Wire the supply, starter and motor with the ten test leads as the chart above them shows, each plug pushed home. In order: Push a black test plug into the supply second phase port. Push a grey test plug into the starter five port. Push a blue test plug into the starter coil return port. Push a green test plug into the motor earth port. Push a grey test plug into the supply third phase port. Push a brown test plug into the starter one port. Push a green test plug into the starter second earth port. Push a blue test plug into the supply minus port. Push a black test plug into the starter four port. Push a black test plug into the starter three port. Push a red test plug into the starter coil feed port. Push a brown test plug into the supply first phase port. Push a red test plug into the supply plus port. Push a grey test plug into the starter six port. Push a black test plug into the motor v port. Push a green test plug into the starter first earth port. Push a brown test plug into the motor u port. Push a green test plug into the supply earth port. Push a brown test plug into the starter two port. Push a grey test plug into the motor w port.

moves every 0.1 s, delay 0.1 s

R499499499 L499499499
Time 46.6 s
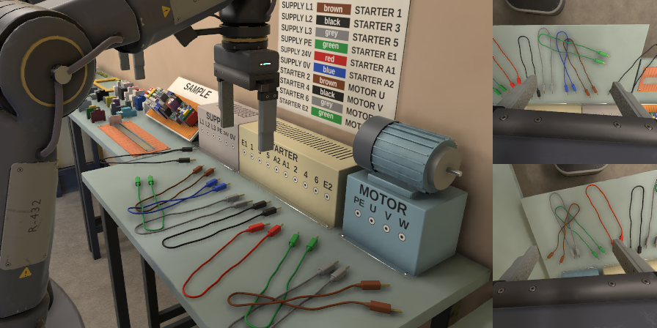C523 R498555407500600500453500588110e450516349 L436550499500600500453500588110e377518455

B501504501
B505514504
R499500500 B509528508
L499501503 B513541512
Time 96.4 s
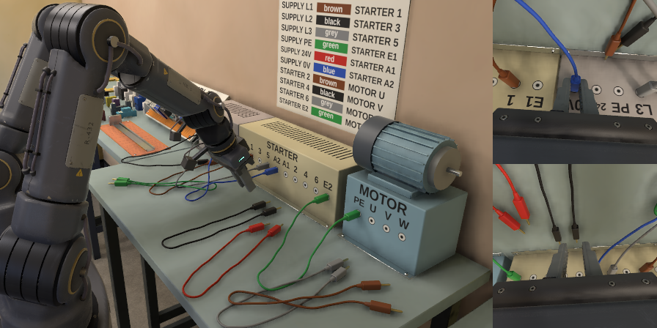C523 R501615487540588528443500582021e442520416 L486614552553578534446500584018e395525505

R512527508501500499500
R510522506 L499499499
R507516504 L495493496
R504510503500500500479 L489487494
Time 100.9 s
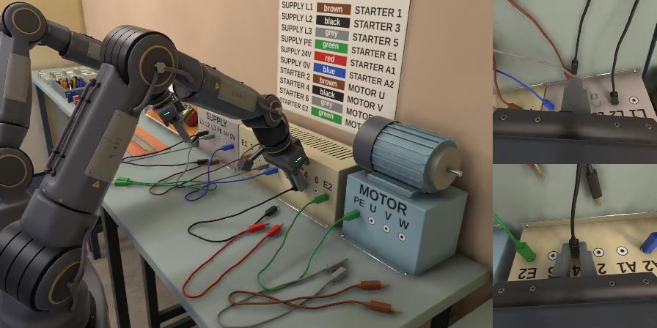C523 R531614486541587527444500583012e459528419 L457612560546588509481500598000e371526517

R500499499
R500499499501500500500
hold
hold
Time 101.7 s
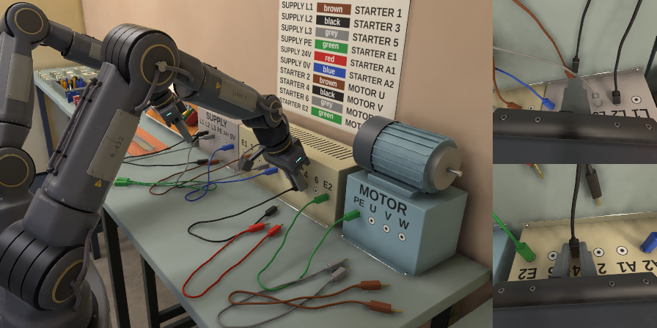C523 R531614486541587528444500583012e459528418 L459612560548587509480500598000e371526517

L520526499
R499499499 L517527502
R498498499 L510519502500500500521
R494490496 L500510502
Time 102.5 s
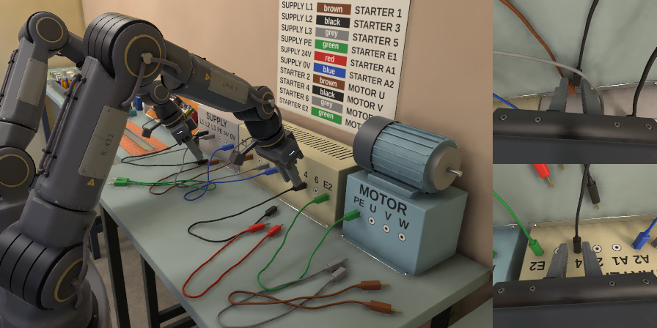C523 R525608480540587529442500581021e455523412 L465625561549587510480500598021e379531523

R471506455500486500500 L498503500
R473509457500485500500 L501504500
R475509460500486500500 L503506500
R480507468499489500500 L504507500
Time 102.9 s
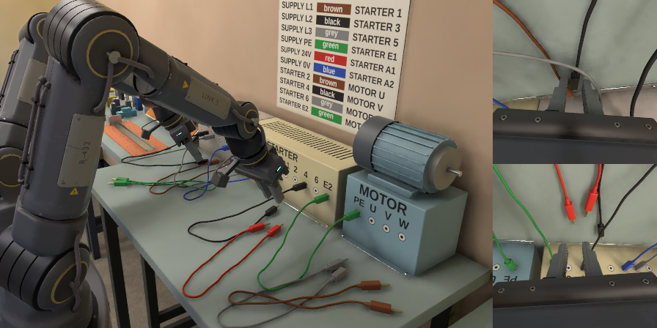C523 R513610462534586537427500568021e451518391 L465627562549587510480500598021e379532524

R486504479499493500500 L504507500
R492502489
R497500496500499501500
hold
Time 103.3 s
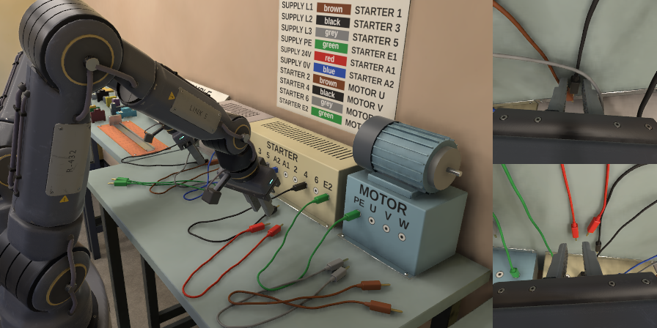C523 R508612454531587539421501562021e448517381 L466630562549587510480500598021e381534525

L499500499500500500479
hold
hold
hold
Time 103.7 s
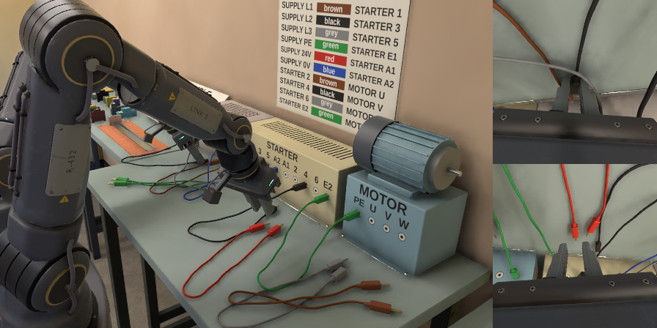C523 R508612454530587539421500561021e448517381 L466630562549587510480500598013e381533525

L499497499
L497490499
L496479499
L498465499
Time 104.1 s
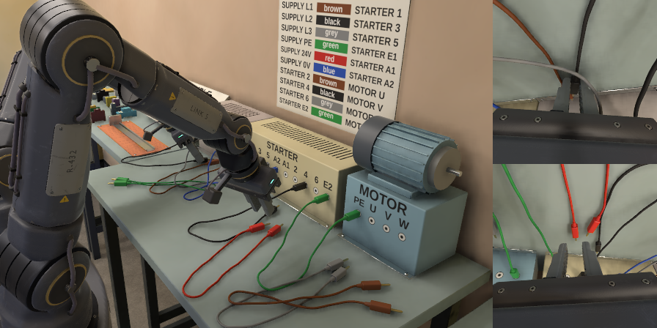C523 R508612454530587539421500561021e448518381 L465627562549587510480500598012e380533525

L502455497
L507455486500497499500
L512460473500494499500
L518472462500492500500
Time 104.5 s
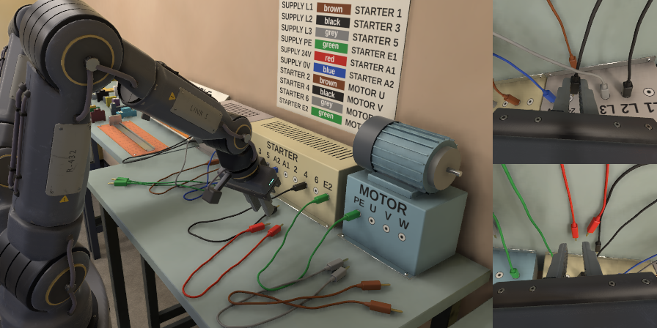C523 R508612454530587539421500561021e448517381 L467610558549586511477500597012e376527518

L524484457500490500500
L528495455500490500500
L529499456500490500500
L530501455500490500500
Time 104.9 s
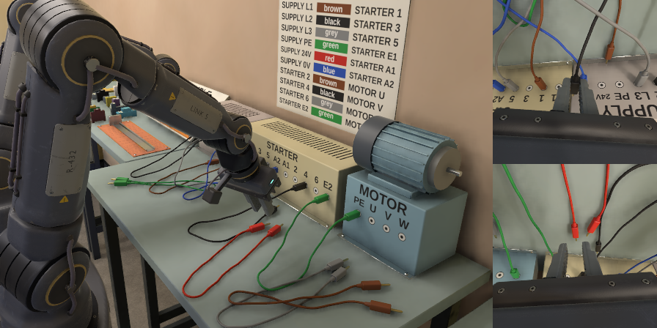C523 R508612454530587539421500562021e448517381 L478604540547586518464500593012e380522508

L531501456500489500500
L532502458500489500500
L530505465500491499500
L525512480500493499500
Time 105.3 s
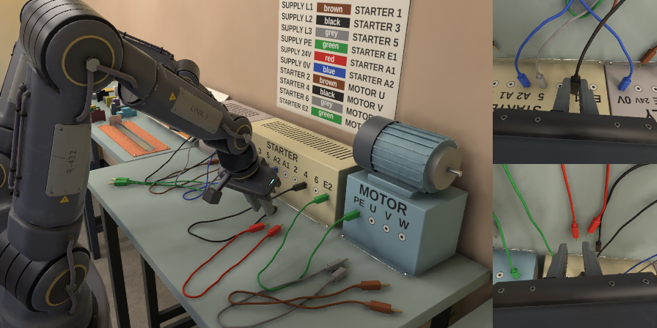C523 R508612454530587539421500562021e448517381 L491605522543587525450500587012e393522498

L520517496499495500500
L512517503499497500500
L505515503
L501509501
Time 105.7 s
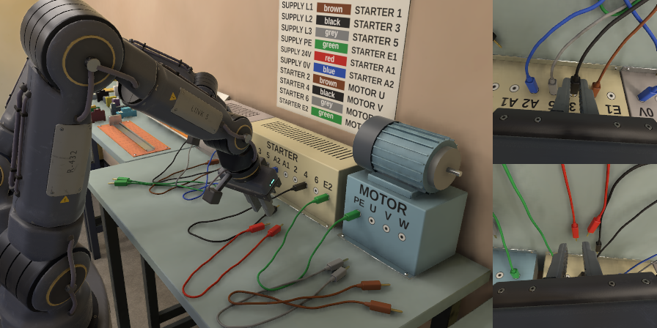C523 R508612454530587539421500561021e448517381 L499612520542587528444500583012e404526494

hold
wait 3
L499499500
R499500501
hold
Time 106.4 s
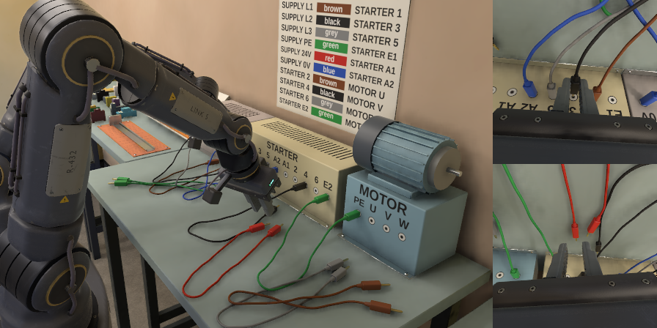C523 R508612454530587539421500561021e448517381 L499614520542587528444500583012e406526494

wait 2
L500500501
L502500502
L503500503500499500500
L504499504
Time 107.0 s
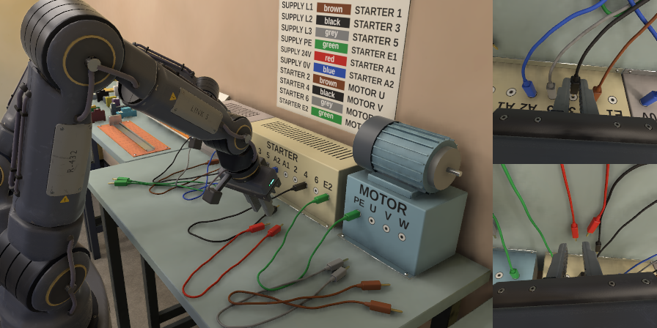C523 R508612454530587539421500561021e448518381 L500614521542587528444500583012e406527494

L506499505
L508500506
L510499508501500499500
L514499510
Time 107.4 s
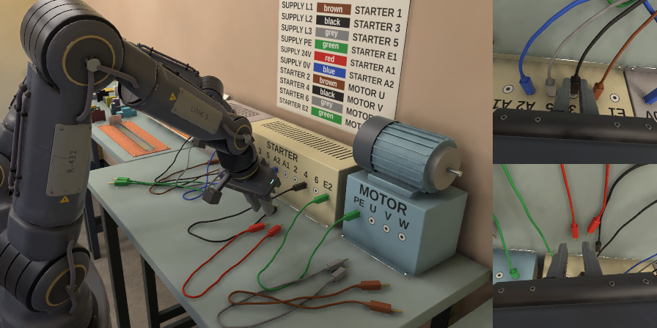C523 R508612454530587539421500561021e448517381 L502614522541587528444500583012e408528495

L514500510502500497500
L515500511
L515500511
L512500509
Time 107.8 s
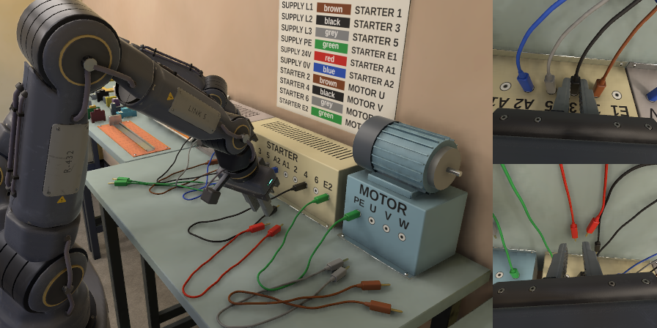C523 R508612454531587539421500561021e448518382 L504614523540587528444500583012e411530496

L507500506501500497500
L502499503501500498500
L500499501500500499500
R500499500 L499499500
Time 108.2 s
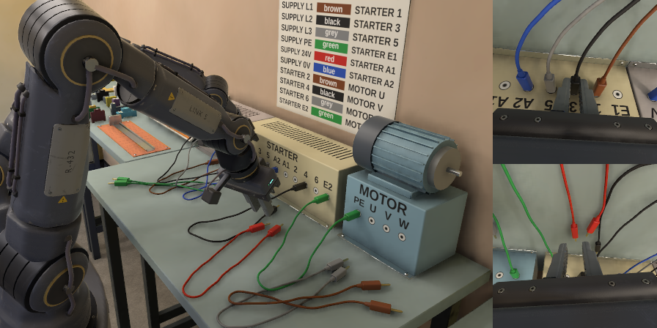C523 R508612454530587539421500561021e449518381 L504614524541587528444500583012e411530496

L499499500
hold
hold
L499499500500500500510
L499499500500500500509
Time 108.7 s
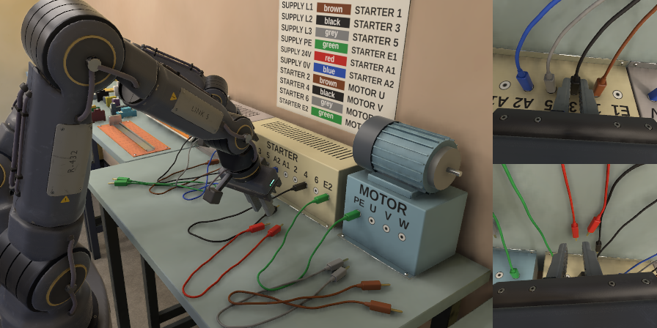C523 R508612454530587539421500561021e448518381 L504614524541587527444500583012e410530496

hold
hold
hold
hold
L497496498
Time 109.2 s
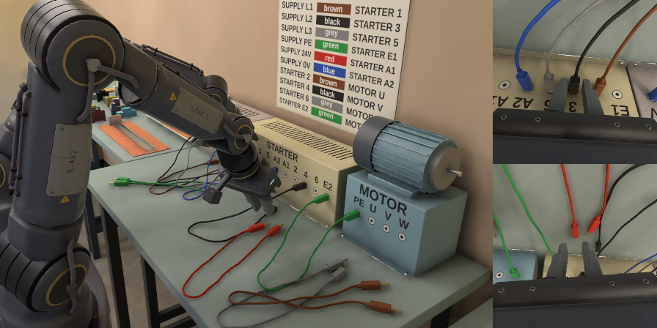C523 R508612454530587539421500561021e448518381 L504614524541587528444500583021e410530496

L493489496
L486482499
L476480506
L469487517500502500500
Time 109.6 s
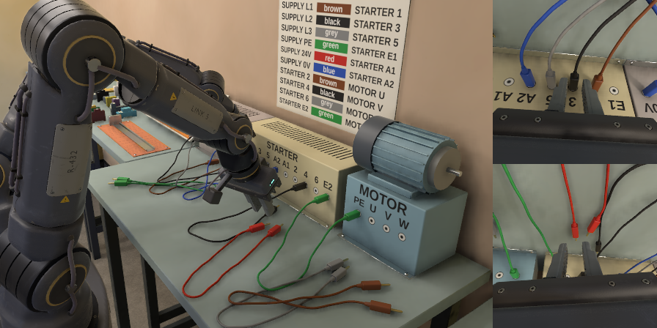C523 R508612454530587539421500561021e448518381 L501610523541587528444500583021e406527496

L466497527500503499500
L466504533500503499500
L465506535500504500500
L466506534501504500500
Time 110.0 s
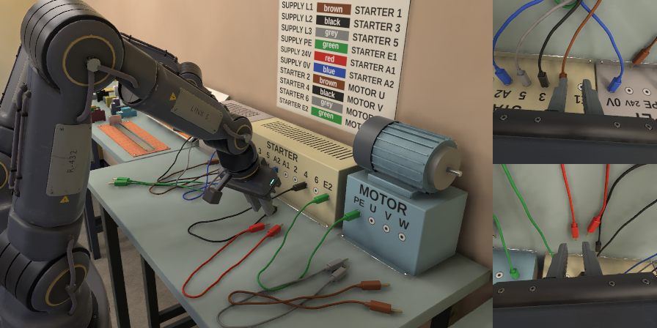C523 R508612454530587539421500561021e448518381 L488608534543586526447501585021e394523501

L465506535501503500500
L467506532500503500500
L468505531500503500500
L474504525500503500500
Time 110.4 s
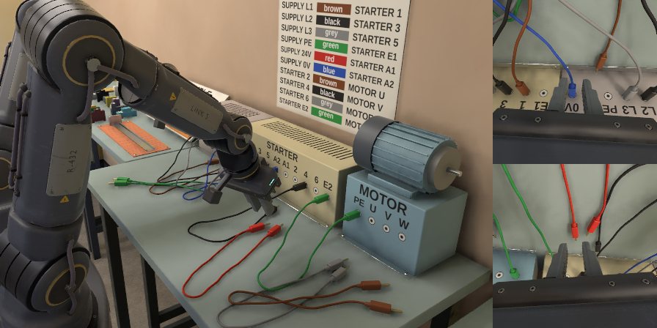C523 R508612454530587539421500561021e448518381 L474611548544586524451500587021e383523508

L482503518
L489501510500501500500
hold
hold
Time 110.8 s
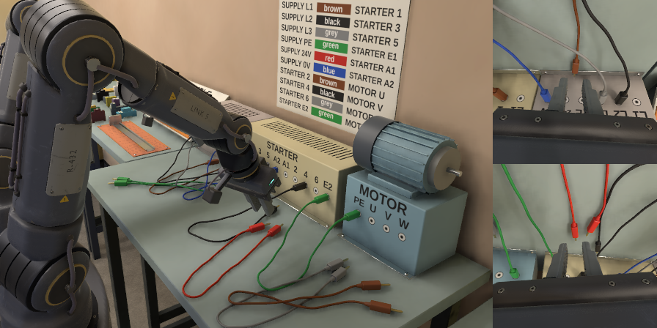C523 R508612454530587539421500561021e448518381 L465612557545586523454500589021e378524512

hold
hold
R502507503 L503507502
R505516507 L508515504
